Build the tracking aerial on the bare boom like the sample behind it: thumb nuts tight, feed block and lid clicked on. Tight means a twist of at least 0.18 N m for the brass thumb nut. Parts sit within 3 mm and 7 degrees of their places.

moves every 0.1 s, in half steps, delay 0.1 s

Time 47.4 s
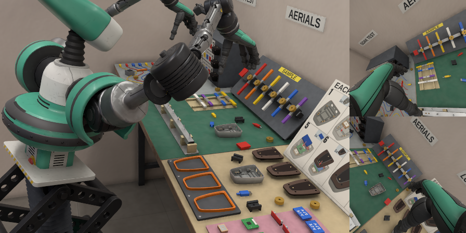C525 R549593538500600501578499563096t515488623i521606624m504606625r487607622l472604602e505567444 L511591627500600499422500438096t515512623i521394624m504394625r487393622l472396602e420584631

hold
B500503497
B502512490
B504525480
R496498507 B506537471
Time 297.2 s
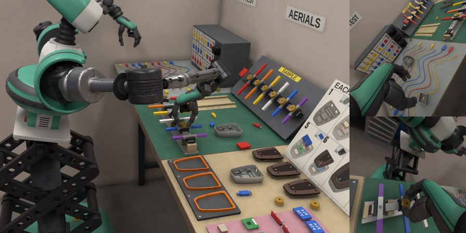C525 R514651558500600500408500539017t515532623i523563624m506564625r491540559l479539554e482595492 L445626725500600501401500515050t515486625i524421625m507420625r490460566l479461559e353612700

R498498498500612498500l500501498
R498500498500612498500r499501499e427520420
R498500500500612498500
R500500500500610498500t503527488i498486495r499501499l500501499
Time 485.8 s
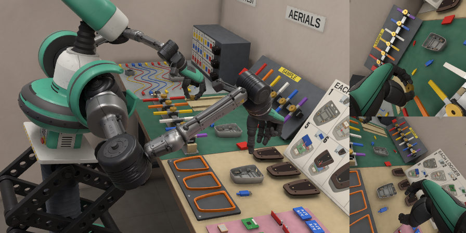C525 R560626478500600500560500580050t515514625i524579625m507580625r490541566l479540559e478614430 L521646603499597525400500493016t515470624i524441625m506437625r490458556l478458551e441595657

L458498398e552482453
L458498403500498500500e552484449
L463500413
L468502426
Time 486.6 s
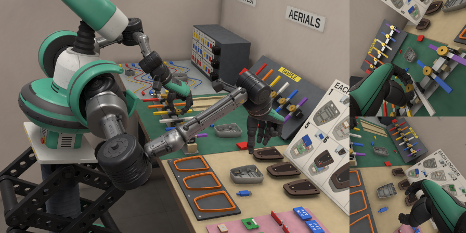C525 R560626478500600500560500580050t515514625i524579625m507580625r490541566l479540559e478614430 L508647573498597525400500491016t515470624i524441625m506437625r490457556l478458551e458592641

hold
hold
L501500498
L503502497
L503504497502500501500
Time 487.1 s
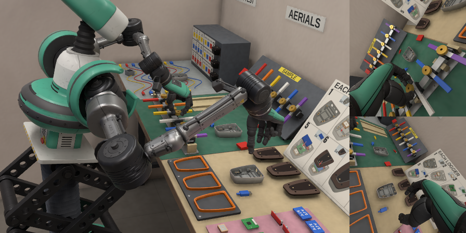C525 R560626478500600500560500580050t515514625i524579625m507580625r490541566l479540559e478614430 L508648573498597524400500491016t515471624i523441625m506437625r490457556l478458551e458593641

L501506498
L500506500
L500506500
L500506500
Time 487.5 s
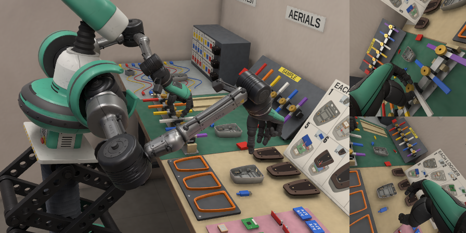C525 R560626478500600500560500580050t515514625i524579625m507580625r490541566l479540559e478614430 L508649573497597525400500492016t515471624i523441625m506437625r490457556l478458551e459593640

L500506500
L500506500
L500506500t500485495i499505498m500509496
L500504500t500487496i500504498m500508496
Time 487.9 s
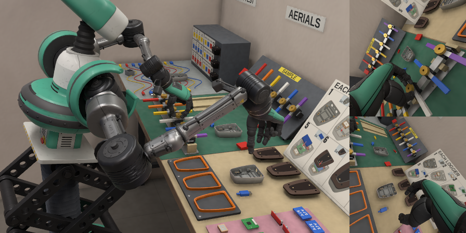C525 R560626478500600500560500580050t515514625i524579625m507580625r490541566l479540559e478614430 L508650573497597525400500491016t514471624i523441625m506438625r490457556l478458551e459594640

Li500504499
Li500503499m500507497
hold
Lt500485496i499504499m500508497
Lt500488497m500507497
L500500500t500496499i500501500m500502499
L499498502498500499500t500501500i500499500m500499500
L498498506485500499500t500501500i500498500m500499500
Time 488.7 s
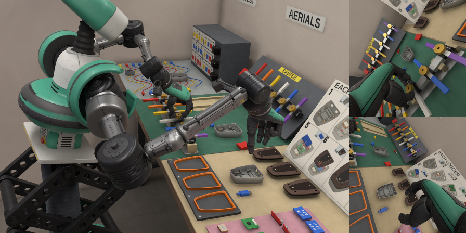C525 R560626478500600500560500580050t515514625i524579625m507580625r490541566l479540559e478614430 L508651573497597525400500491017t514471624i524441625m506437625r490457556l478458551e460594640

L496502509471500497500t500502500i500498500m500498500
R499498502 L494504510465500497500t500502500i500498500m500498500e456524554
L494502510467500496500t500505500i500492500m500494500r500501501l500501501
L497500507479500498500t500505500i500489500m500493500r500500503
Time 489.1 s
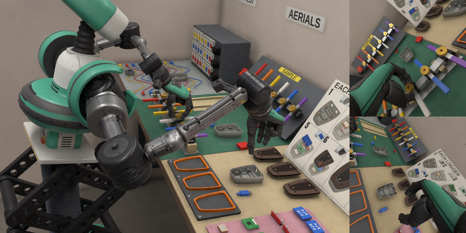C525 R560626478500600500560500580050t515514625i524579625m507580625r490541566l479540559e478614430 L508651573499600508400500491022t514473624i524438625m506435625r490457556l478458551e454598648

L499500502i500489499m500495500r500501504l501502505
Lt501502500i500496500r500502507l501501503
Ll501501506
Lt501496500m500502500r500501505l501501505
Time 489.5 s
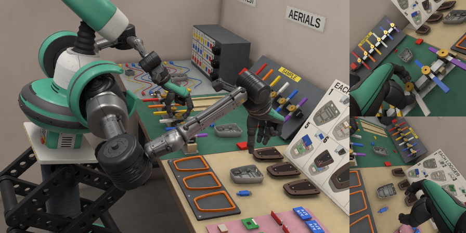C525 R560626478500600500560500580050t515514625i524579625m507580625r490541566l479540559e478614430 L507651574499600499400499492035t514478624i524426625m506428625r490459561l478460555e450600652

L499500502500502500500t500490500i500506500m500508500
L500498500500506500500t500489500i500511500m500511500
L500498500500508500500t500496500i500511500m500505500
L500500500501514498500t500502500i500505500m500499500
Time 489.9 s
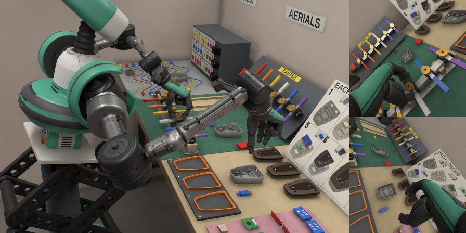C525 R560626479500600500560500580050t515514625i524579625m507580625r490541566l479540559e478614430 L507651574499600499400499493022t515471624i524433625m506435625r490460566l479461559e449600652

L500500500500530500500t500499499i499500500m500502499
L499500502500548500500t500490497i499503499m500506498r500500499l500500499
L499500502498570499500t501483495i499507497m500509497r500500497l500500497e459504529
L499500502497588501500t501480494i499510497m500510497l501500497
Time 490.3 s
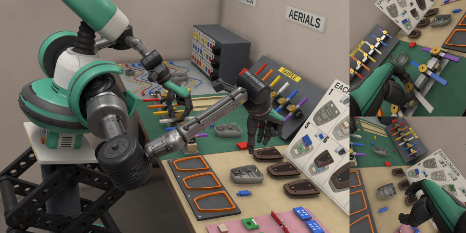C525 R560626478500600500560500580050t515514625i524579625m507580625r490541566l479540559e478614430 L507651574500600500401500515019t516471624i524436626m506436625r490460566l479461559e446601655

L499498502499594502500m500510496r500500497e471506519
L501498503498594499500r500500497l501499497
L502500501498594499500
L502498501498596499500r500500497l500500498
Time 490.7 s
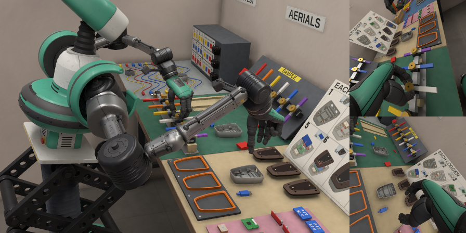C525 R560626478501600500560500580050t515514625i524579625m507580625r490541566l479540559e478614430 L507651574499600500431499572017t516469624i524437625m507437625r490460562l479461556e440603659

L502498501500602500500r500499497l500500498
L502500501499608502500
L503500499499614502500
L501498498499620502500t499482494r500499498l500499499
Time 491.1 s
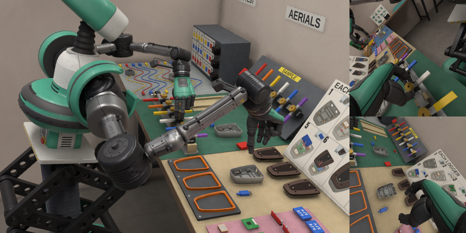C525 R560626478501600500560500580050t515514625i524579625m507580625r490541566l479540559e478614430 L508651574500600500497500600017t517469624i524437625m507437625r490459559l479460553e448611653

L501498498499622502500e576500413
L501498496499620502500e568478411
L501498496500620500500r499499499l500499499e560444411
L501498496502620501500e547418411
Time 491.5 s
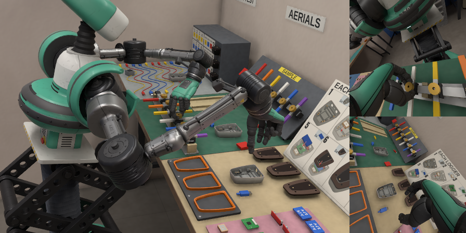C525 R560626479501600500560500580050t515514625i524579625m507580625r490541566l479540559e478614430 L508652574500600498574501567017t516469624i524437625m507437625r490458557l478459552e463611637

L499498497502618501500e537426415
L499498497502586501500
L499498497502540501500
hold
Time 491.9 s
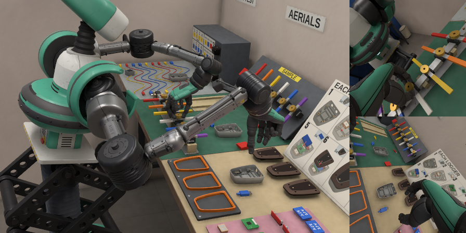C525 R560626478500600500560500580050t515514625i524579625m507580625r490541566l479540559e478614430 L508652574499600498600500495017t516469624i524437625m507437625r489458556l478459551e470599622

hold
L499498497502494501500t499483495i498508498m499509497r500499499
L500496500502486501500t500492498i499504499m500504499
L500496500500464500500t500501500i500499500m501500500r500501500e494496517
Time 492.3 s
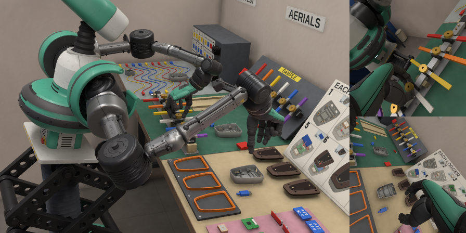C525 R560626479500600500560500580050t515514625i524579625m507580625r490541566l479540559e478614430 L508652574499600499600501492017t516469624i524437625m507437625r489457556l478459551e471599621

L498496499500438500500m500499500r500501500
L498496499500412500500t500502500i500498500m500499499e473502558
L499498502500394500500t500502500i500498500m499499499
L499498504500386500500t501504500i500496500m500497500e447496589
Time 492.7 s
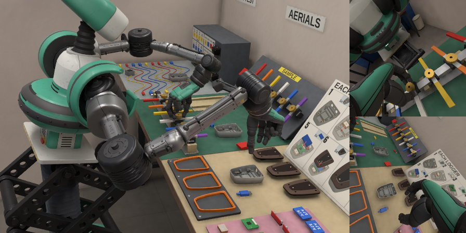C525 R560626478500600500560500580050t515514625i524579625m507580625r490541566l479540559e478614430 L508651574499600499594501534021t516471624i524435626m507435626r490458556l478459551e468599628

L499500504500384500500t500505500i500494500m500494500r500502503l500501504
L497498501498384499500r500501506l500501503e427482585
L497498501499384497500t499503500r500501505l501502506
L497498501501384498500l501501504e424454559
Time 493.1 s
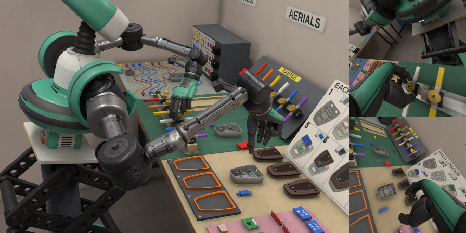C525 R560626479500600500560500580050t515514625i524579625m507580625r490541566l479540559e478614430 L508651574499600500537501593032t516476624i524429626m507429625r490460559l478459554e456597646

L497500501500386500500r500500502l500500503e429434539
L498500499498400499500r500500502l500500502
L498498499499416497500r500500502e461410489
L498500499501424498500r500500502
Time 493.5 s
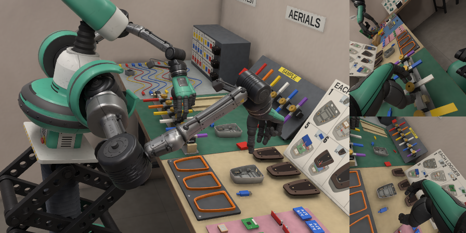C525 R560626479500600500560500580050t515514625i524579625m507580625r490541566l479540559e478614430 L508651574499600500459500591034t515478624i524428626m507428625r490460563l478460558e442585654

L498498499501430498500r500500502l501500501
L498498499500438500500r500500502
L498500499500442500500e494432442
L498502499500438500500e506480474
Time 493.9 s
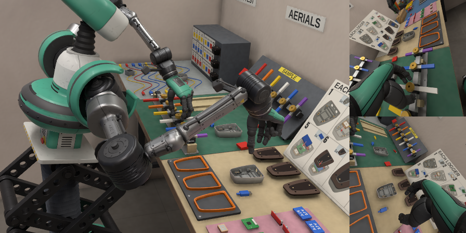C525 R560626478500600500560500580050t515514625i524579625m507580625r490541566l479540559e478614430 L507651574499600500420500560034t515478624i524428626m507428625r490460565l479461559e437563643

L498502499500424500500e524524505
L502498501500408500500e541528494
L503496499501396498500
L501498496501388498500e564504433
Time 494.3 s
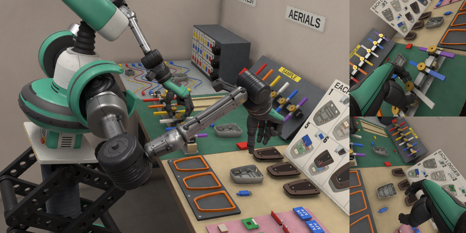C525 R560626479501600500560500580050t515514625i524579625m507580625r490541566l479540559e478614430 L507652574499600499400499509034t515478624i524428626m507428625r490460566l479461560e442563640

L501500496500384500500
L499502497500382500500
L501502498502382501500
L499502497501384503500e564556443
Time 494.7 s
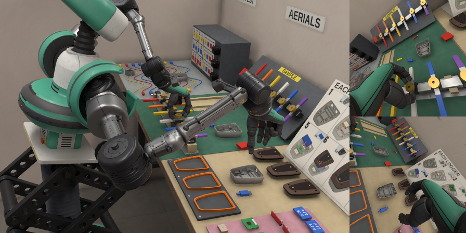C525 R560626478500600500560500580050t515514625i524579625m507580625r490541566l479540559e478614430 L508652573500600499426499433034t515478624i524428626m507428625r490460566l479461560e454564625

L498502495499384502500e570606480
L499504497499386502500e562630494
Re502504501 L497504501501418503500e539594493
L497502501501462503500
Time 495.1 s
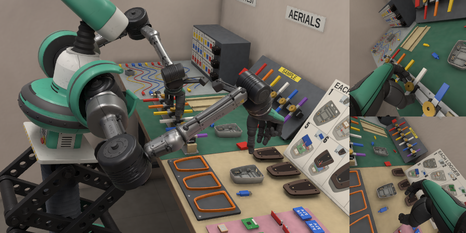C525 R560626478500600500560500580050t515514625i524579625m507580625r490541566l479540559e478614430 L508652573501600499501499400034t515478624i524428626m507428625r490460566l479461560e468582618

hold
L498498499
hold
hold
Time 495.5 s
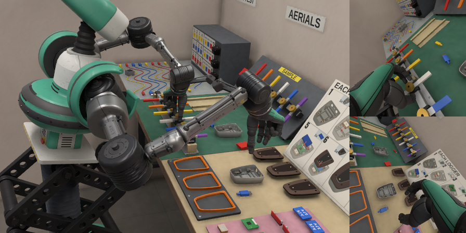C525 R560626478501600500560500580050t515514625i524579625m507580625r490541566l479540559e478615430 L508652573500600500518500402034t515478624i524428626m507428625r490460566l479461560e469587618

L502498501499502502500t500496500i499505500m500504500
L502498501500506500500t500491500i499511500m500509500
L500498500500510500500t500498500i500502500m499501500
L498498499500514500500t500491498i500505498m499504498r500500499l500500499
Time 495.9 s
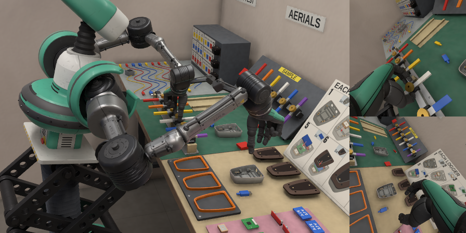C525 R560626478500600500560500580050t515514625i524579625m507580625r490541566l479540559e478615430 L508652573499600500516500401026t515474624i524433626m507432625r490460566l479461560e469587618

L500498500498528499500t500497500i500502499m500504500r501500500l500501500
L500500500498548499500i500501500m500504500r500500501
L499500502500578500500t500499500m500499501r500500501e472454528
L497500501500602500500t500491498i499504499m500501499r500500498l500499498
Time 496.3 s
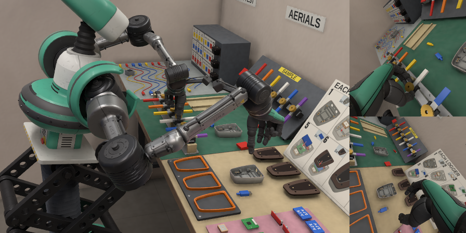C525 R560626478500600500560500580050t515514625i524579625m507580625r490541566l479540559e478615430 L508652573500600499494499400020t516471624i524435625m506436625r490460566l479461559e468586621

L497498501500612500500t501486496i499507498m500504498r500500497l501500497
L497500501500616500500t501485495i499507498m500506497r500500497l501499497
L499500502500616500500t500485495i499508498m500508497r500500497l501499497
L499500504498616499500t500485495m500508497r500500497e429516595
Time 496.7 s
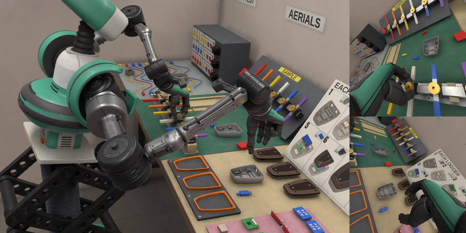C525 R560626478500600500560500580050t515514625i524579625m507580625r490541566l479540559e478614430 L508652573499600500425499434017t516468624i524436625m506435625r490460564l479461557e459579633

L499500504498616499500r500500497l500500498
L499498502498614499500r500500497l500500498e430528576
L501498503500604500500l500500498
L501500503498590499500r500499497l500499498
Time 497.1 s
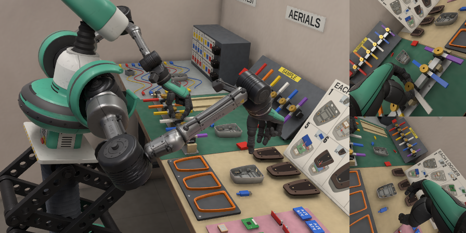C525 R560626479500600500560500580050t515514625i524579625m507580625r490541566l479540559e478614430 L507652573499600500401499513017t516468624i524436625m506435625r490460560l479460554e445584651

L501500503497584501500
L501498503497582501500
L502498501497580501500t499485495r499499499l500499499e506560511
L503500499500584500500e523596502
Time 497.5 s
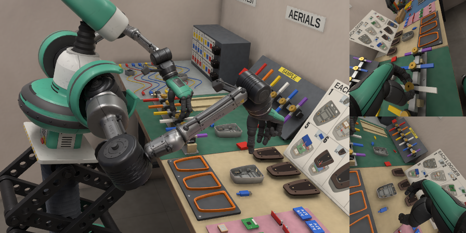C525 R560626478500600500560500580050t515514625i524579625m507580625r490541566l479540559e478614430 L507652574500600500429500570017t516468624i524436625m506435625r490459557l479459552e439590657

L502500501500596500500e540600485
L502500501499608502500r500499499
L502500501499616502500
L503498499500618500500e573518432
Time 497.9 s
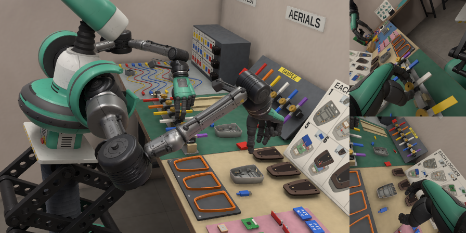C525 R560626479500600500560500580050t515514625i524579625m507580625r490541566l479540559e478615430 L508652574500600500489500599017t516468624i524437625m506436625r490458557l478458551e447608654

L501500498500618500500e573496421
L501498498500618500500e570484413
L501498498502618501500
L501498498502618501500e554460409
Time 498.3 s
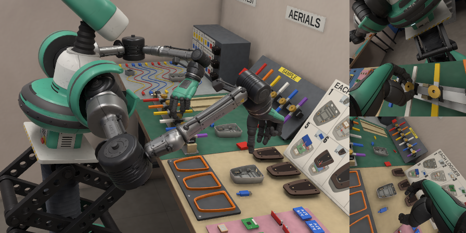C525 R560626479501600500560500580050t515514625i524579625m507580625r490541566l479540559e478614430 L508652574500600498568501573017t516468624i524437625m506436625r490458556l478458551e462609639

L499498497503618499500e541434415
L499498497503604499500e526446431
L499498497504560501500
L501498498504520501500
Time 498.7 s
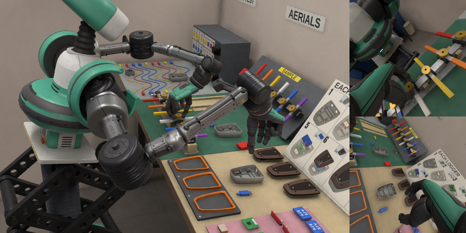C525 R560626479500600500560500580050t515514625i524579625m507580625r490541566l479540559e478614430 L508652574499600498600501500017t516468624i524437625m506436625r490458556l478458551e470600623

L500498500503504499500
hold
Lt498485495r500499499
L500498500503498499500t498490497i499504499m500505498r500499500
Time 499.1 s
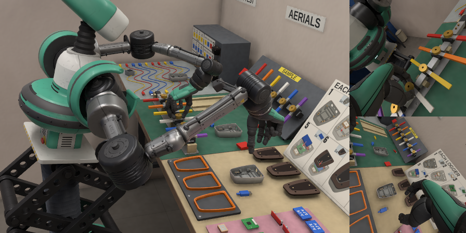C525 R560626479500600500560500580050t515514625i524579625m507580625r490541566l479540559e478614430 L508652574499600498600501491017t516468624i524437625m506436625r490458556l478458551e471599621

L500498500500494500500t500498500i500501500m500501500r500501500
L500498500500482500500t500501500i500499500m500499500r500501500
L500496500500458500500t500501500i500499500m500499500e491500522
L499496502501434498500t500502500i500498500m500498500
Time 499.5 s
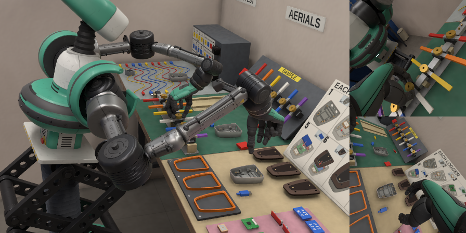C525 R560626478500600500560500580050t515514625i524579625m507580625r490541566l479540559e478614430 L508652574499600499600501497019t516470624i524436626m506434625r490458556l478458551e471600621

L499498504501408498500t500502500i500498500m500497500e471502564
L499500504500392500500t500506500i499495500m500495500r500501502l500501501
L499498502499386502500t500506500r500501504l500501504e446496586
L497498501500384500500t499505500l500501503
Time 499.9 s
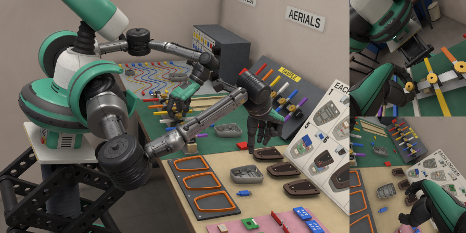C525 R560626478500600500560500580050t515514625i524579625m507580625r490541566l479540559e478614430 L508651574500600500583500556026t516473624i524432626m506431625r490458557l478459551e465600633

L497498501500384500500t499502500r500501506l501501505e428478582
L497500501498384499500l500500503
L497500501499384497500r500500504l500500503e421456560
L496500500499390497500r500500502
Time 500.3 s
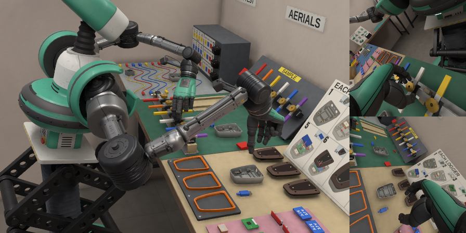C525 R560626479500600500560500580050t515514625i524579625m507580625r490541566l479540559e478614430 L508651574499600500513500599033t515477624i523429626m506429625r490460563l478460557e451596650

Re500502500 L498498499499404497500r500500502e448420512
L498498499498416499500l501500501
L498498499500424500500
L498500499500430500500l500501501e485394445
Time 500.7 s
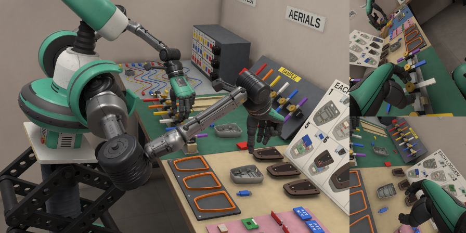C525 R560626479501600500560500580050t515514625i524579625m507580625r490541566l479540559e478615430 L508651574499600499444500583033t515478624i523429626m506429625r490460566l478460558e440581654

L498500499500434500500l500501501e491402434
L498500499500436500500e499448457
L499500497500428500500e518506492
L501500498500412500500e537524493
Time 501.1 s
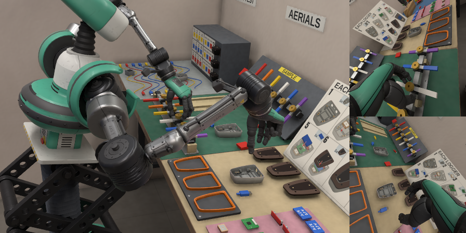C525 R560626478500600500560500580050t515514625i524579625m507580625r490541566l479540559e478615430 L507652574499600500412499547033t515478624i523429626m506429625r490460566l478461559e438563643

L502498501501396498500
L501498498501388498500e556482425
L501498496501384498500
L501498496502384501500e559490403
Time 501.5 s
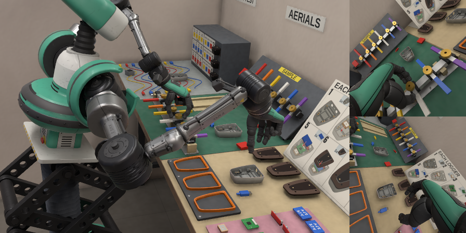C525 R560626479500600500560500580050t515514625i524579625m507580625r490541566l479540559e478614430 L507652574499600499403499478033t515478624i523429626m506429625r490460566l479461560e447564636

L501500498501384503500
L501502498500384500500e563546436
L500504496500384500500e571596476
Re500498500 L497504497499384502500e573636494
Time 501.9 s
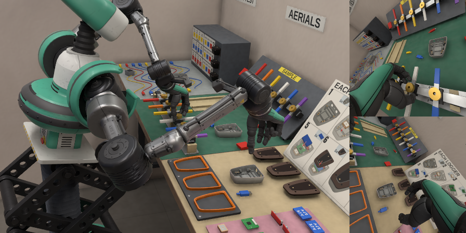C525 R560626478501600500560500580050t515514625i524579625m507580625r490541566l479540559e478615430 L508652573501600499452500412033t515478624i523429626m506429625r490460566l479461560e459567619

L498502499500400504500e553626497
L497504501500444504500
hold
hold
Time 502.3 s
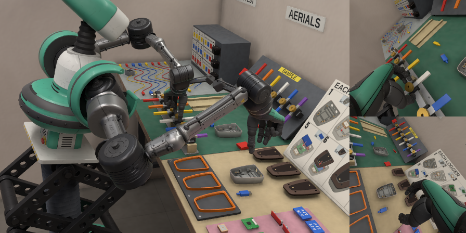C525 R560626479500600500560500580050t515514625i524579625m507580625r490541566l479540559e478614430 L508652573500600500516500401033t515478624i523429626m506429625r490460566l479461560e470588618

hold
L500498500500502500500t500496500i500506499m500504500
L502498501500504500500t500490500m500510500
L500498500500508500500t500489500i500506500m500510500
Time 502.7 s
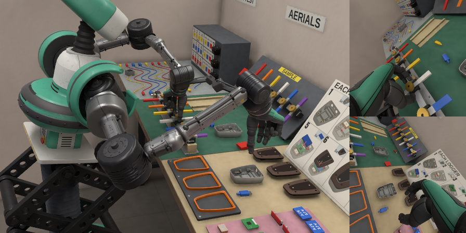C525 R560626478500600500560500580050t515514625i524579625m507580625r490541566l479540559e478614430 L508652573499600500516500401032t515477624i523430626m506430625r490460566l479461560e470589618

L498498499500516500500t500496500i500504500m500505500
L498498499500530500500t500501500i500499500m500501500
L500500500498548499500t500493498i500503499m500504498r500500499l500500499
L500500500498576499500t501485496i499507498m500508497r500500497l501500497e479474533
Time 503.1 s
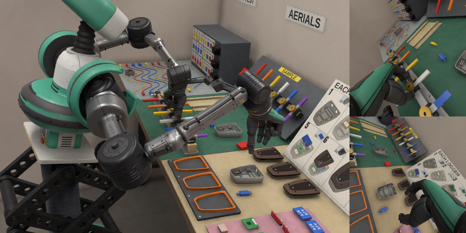C525 R560626479500600500560500580050t515514625i524579625m507580625r490541566l479540559e478614430 L508652573499600500504500400020t515471625i524434626m506436626r490460566l479461560e469588619

L500500500500602500500t501484495i499508498m500508496
L499498502500614500500t501483494i499508497m500509496r500500497l501499497e455472566
L499498502500616500500m499510496r500500497l501500498
L500498500500616500500i499508498r500500497l500500498e439498588
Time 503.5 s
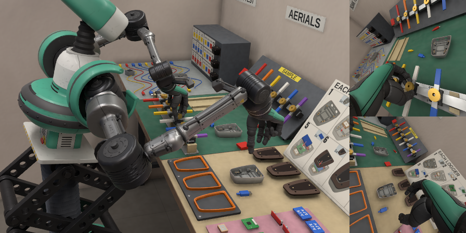C525 R560626478500600500560500580050t515514625i524579625m507580625r490541566l479540559e478614430 L507652573500600499440499420017t515468624i524435625m506437625r490460563l479461556e462582630

L500498500500616500500m500509496r500500497l500500498e430506589
L499498502500616500500
L499498502499614502500t501483494r500499497l500499498e428526575
L500498500497604501500
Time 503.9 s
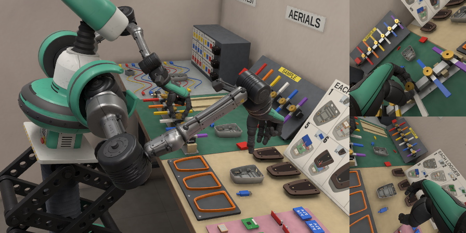C525 R560626479500600500560500580050t515514625i524579625m507580625r490541566l479540559e478614430 L507652574499600500400499493016t516468624i524436625m506437625r491460560l479460554e448583648

L500498500498594499500
L500498500498588499500r499499499l500499498
L501498498498584499500
L501498498498584499500e507562509
